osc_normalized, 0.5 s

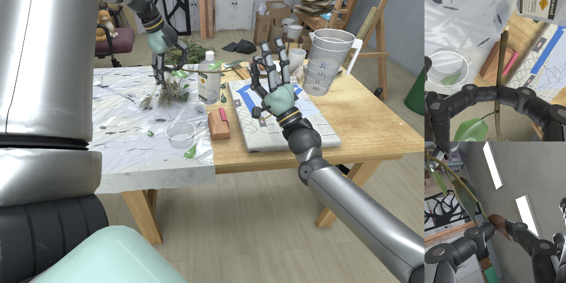R 625 322 331, 23 82 53, -16 -51 85, 2, tips 0 -9 142, 23 79 145, 0 11 148, -23 79 145. L 597 590 246, 31 -18 -93, 90 -27 35, 0, tips 0 10 129, 23 -78 145, 0 -4 130, -23 -77 145. Camera 119 55 595, 56 46 -70, 63 -77 0

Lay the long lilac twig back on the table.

[-0.042, 0.056, 0.104, 0.194, 0.032, 0.062, 1.00, 0.000, -0.016, 0.015, 0.000, 0.000, 0.000, 0.000, 0.001, -0.001, 0.000, 0.000, 0.000, 0.002, 0.000, -0.001, -0.074, -0.016, -0.016, 0.99, 0.000, 0.000, 0.000, 0.000, 0.000, 0.000, 0.000, -0.005, 0.010, 0.000, 0.000, 0.000]
